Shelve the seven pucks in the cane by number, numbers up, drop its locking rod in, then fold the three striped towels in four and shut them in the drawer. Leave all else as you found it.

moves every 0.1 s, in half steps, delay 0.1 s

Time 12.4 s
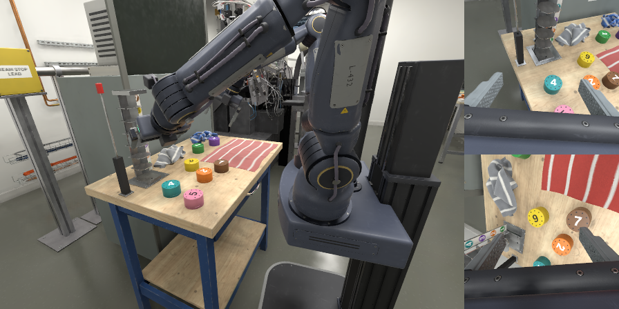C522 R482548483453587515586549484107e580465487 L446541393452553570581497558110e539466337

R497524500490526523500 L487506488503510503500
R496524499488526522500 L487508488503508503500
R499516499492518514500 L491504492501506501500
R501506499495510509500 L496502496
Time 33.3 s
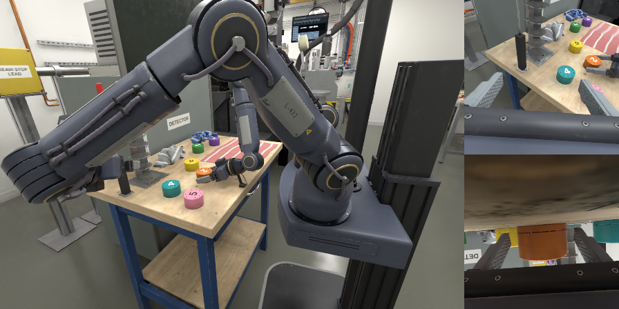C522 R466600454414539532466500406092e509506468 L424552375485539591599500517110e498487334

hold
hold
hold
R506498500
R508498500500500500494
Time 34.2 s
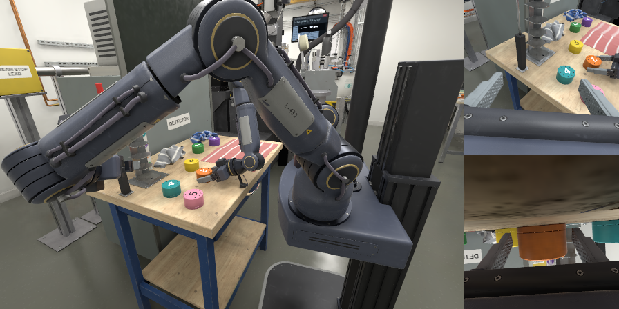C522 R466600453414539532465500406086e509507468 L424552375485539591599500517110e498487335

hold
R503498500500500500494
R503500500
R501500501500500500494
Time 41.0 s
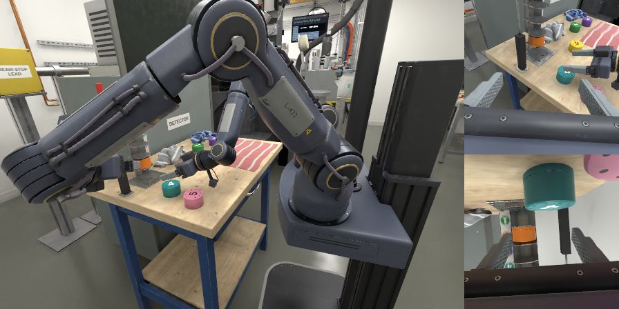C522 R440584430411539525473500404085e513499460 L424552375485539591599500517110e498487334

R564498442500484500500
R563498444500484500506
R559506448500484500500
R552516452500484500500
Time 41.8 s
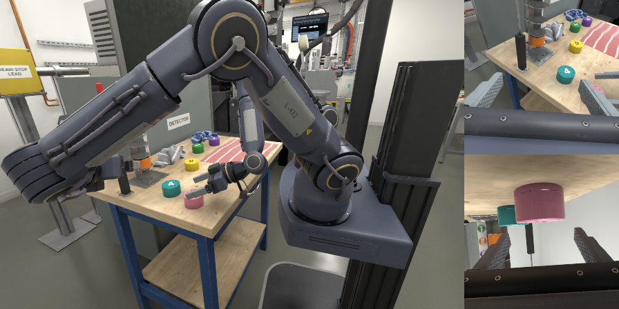C522 R463591409408539507493500400092e512503447 L424552375485539591599500517110e498487335

R503540503
R503538503
R501522501
hold
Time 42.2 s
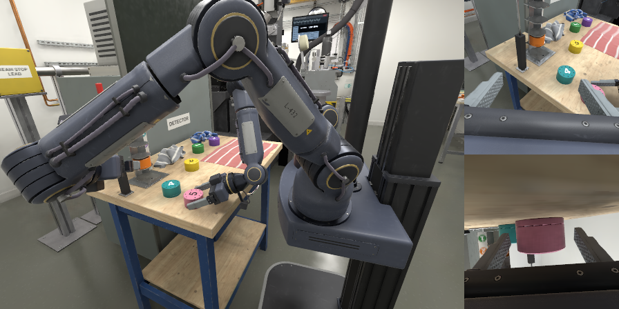C522 R463599409408539507493500400092e509509445 L424552375485539591599500517110e498487335

hold
hold
R501498501500500500494
hold
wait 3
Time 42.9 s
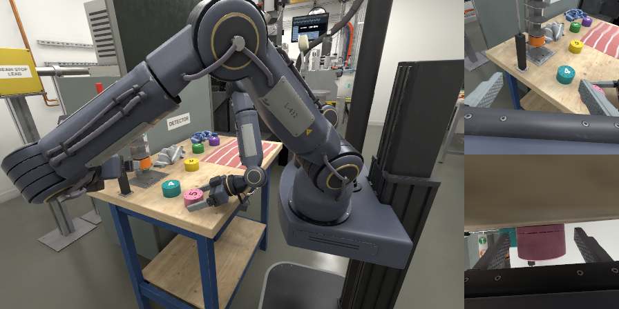C522 R462600409408539507493500400086e509510444 L424552375485539591599500517110e498487335

R503498500500500500494
hold
R503498500499500501494
hold
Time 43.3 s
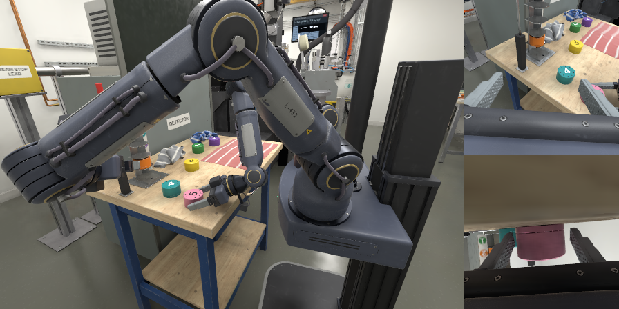C522 R463600409408539507493501400080e509510444 L424552375485539591599500517110e498487335

R503500503500500500494
hold
R501498501500500500494
hold
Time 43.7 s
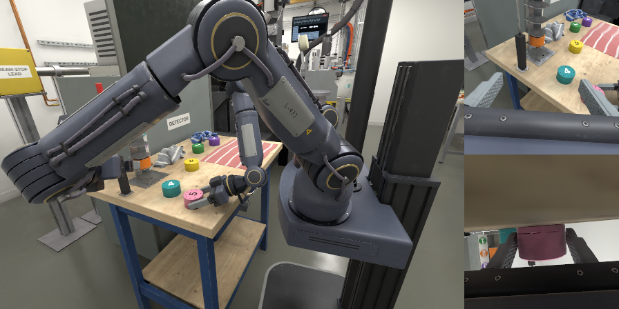C522 R463600409408539507493500400068e508510444 L424552375485539591599500517110e498487335

hold
hold
R501498501500500500494
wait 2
R501470501e512472505
R499440504e523448516
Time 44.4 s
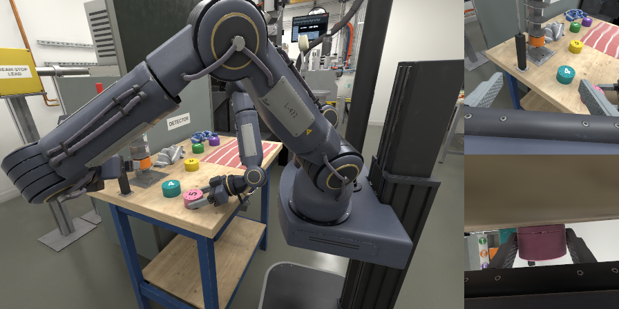C522 R462600409408539507493500400066e508510444 L424552375485539591599500517110e498487335

R495426506
R491428510
R481428521500506500500
R472432534500512500500
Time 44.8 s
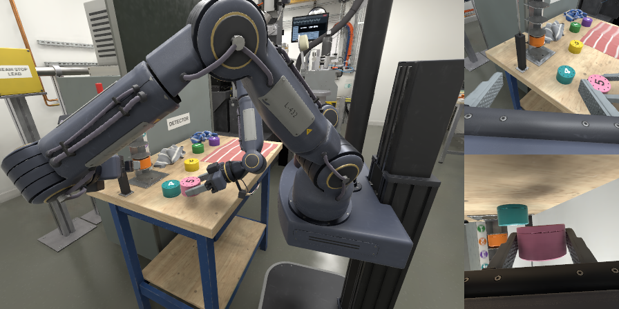C522 R461586410408539507493500400066e514498450 L424552375485539591599500517110e498487334

R461434546499516501500
R457440553499516501500
R454440556501518501500
R454440556501518501500
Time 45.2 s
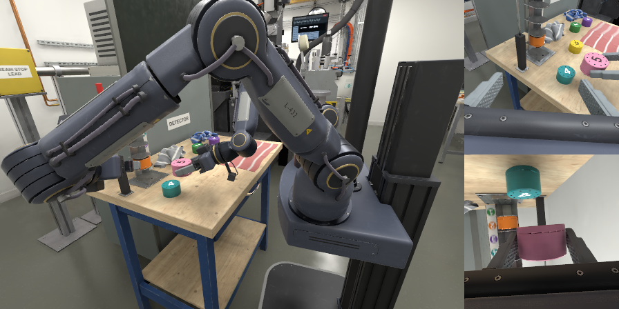C522 R453572419410539516482500402066e520489458 L424552375485539591599500517110e498487335

R456442554499518501500
R454440556499518501500
R456440557500518500500
R457442556500516500500
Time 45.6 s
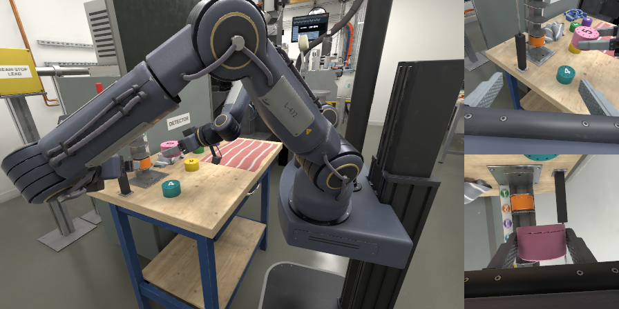C522 R441558433413539530467500406066e525484466 L424552375485539591599500517110e498487334

R455446551501516501500
R453452552501516501500
R449468543
R449482535499504501500
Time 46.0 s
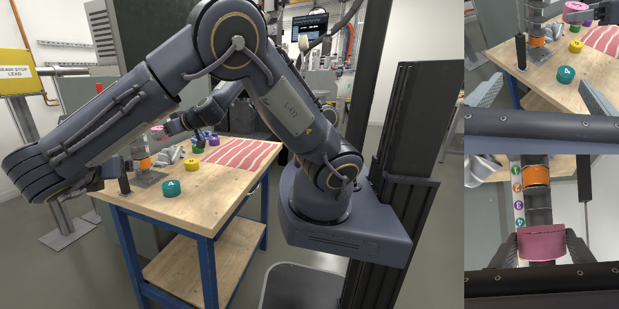C522 R431549442417539540457500410066e526484468 L424552375485539591599500517110e498487334

R453492527
R457496523
R461498521
R465498520
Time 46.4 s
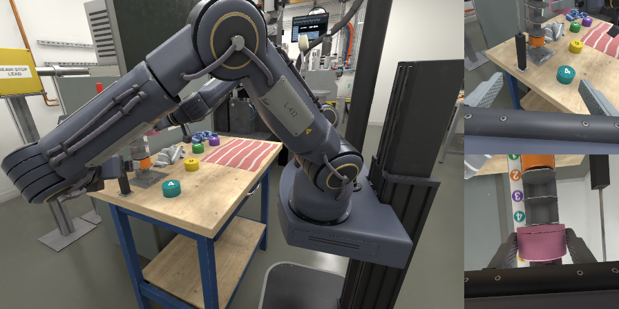C522 R419546449418539541455500410066e522488469 L424552375485539591599500517110e498487334

R468498520
R467498518
R467498518
R467496518
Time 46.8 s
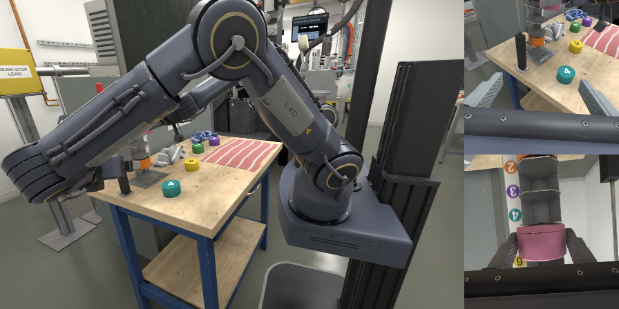C522 R412547453418539541455500410066e519491470 L424552375485539591599500517110e498487334

R470498518
R474498517
R481502512
R488502508
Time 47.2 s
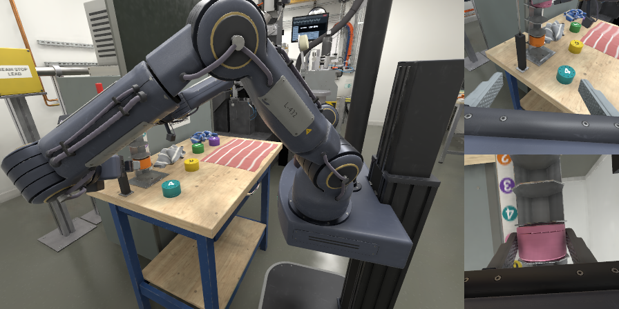C522 R405547457418539541456500410066e516495470 L424552375485539591599500517110e498487334

R496500504
hold
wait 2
R503500503500500500516
hold
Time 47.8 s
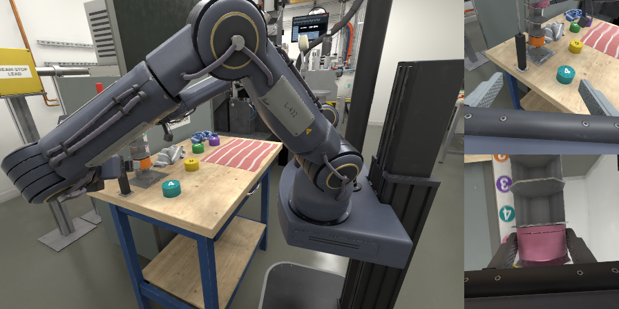C522 R403547457417539541456500410066e515496470 L424552375485539591599500517110e498487334

hold
hold
hold
hold
hold
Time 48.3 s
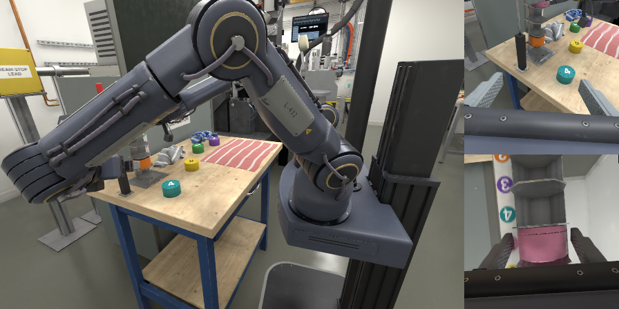C522 R403548458417539541456500410082e515496470 L424552375485539591599500517110e498487334

hold
R526496489
R550496478
R560496473
R558500472
